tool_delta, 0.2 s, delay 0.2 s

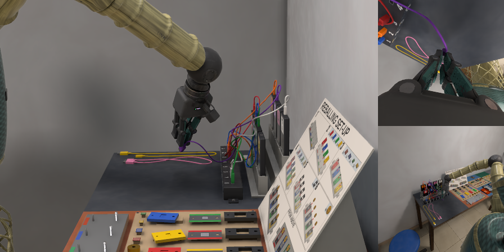R -30 407 1595, -26 85 45, -87 -1 -50, 7. Base. Camera 521, -1 23 97, 100 3 0

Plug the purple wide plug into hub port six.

R526490482508529517498 B500500500
